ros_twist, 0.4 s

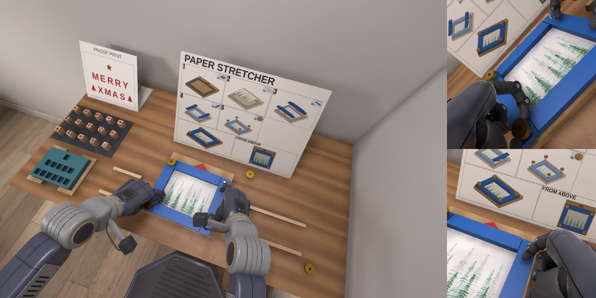R 406 -59 847, 1 43 -90, 100 -2 0, 44, tips 17 7 124, 15 89 125, 6 43 74, -10 40 66, -22 39 59. L 337 129 833, 0 0 -100, -97 25 0, 6, tips 5 -32 107, 30 -61 108, 7 -45 70, -10 -41 62, -22 -40 56. Base. Camera 261 -104 1470, 45 12 -88, 33 -94 4

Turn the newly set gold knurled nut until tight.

right_twist: {linear: {x: 0.000, y: 0.000, z: 0.000}, angular: {x: 0.00, y: 0.00, z: 0.00}}
right_gripper: {position: 0.029}
right_thumb: {thumb_x: 0.000, thumb_y: 0.000, thumb_z: 0.000}
right_index: {index_x: 0.003, index_y: 0.001, index_z: -0.003}
right_middle: {middle_x: 0.000, middle_y: 0.000, middle_z: 0.000}
right_ring: {ring_x: 0.000, ring_y: 0.000, ring_z: 0.000}
right_little: {little_x: 0.000, little_y: 0.000, little_z: 0.000}
left_twist: {linear: {x: 0.000, y: 0.000, z: 0.000}, angular: {x: 0.00, y: 0.00, z: 0.00}}
left_gripper: {position: 0.015}
left_thumb: {thumb_x: 0.028, thumb_y: 0.013, thumb_z: 0.002}
left_index: {index_x: -0.025, index_y: -0.016, index_z: 0.002}
left_middle: {middle_x: 0.000, middle_y: 0.000, middle_z: 0.000}
left_ring: {ring_x: 0.000, ring_y: 0.000, ring_z: 0.000}
left_little: {little_x: 0.000, little_y: 0.000, little_z: 0.000}
cmd_vel: {linear: {x: 0.000, y: 0.000}, angular: {z: 0.000}}
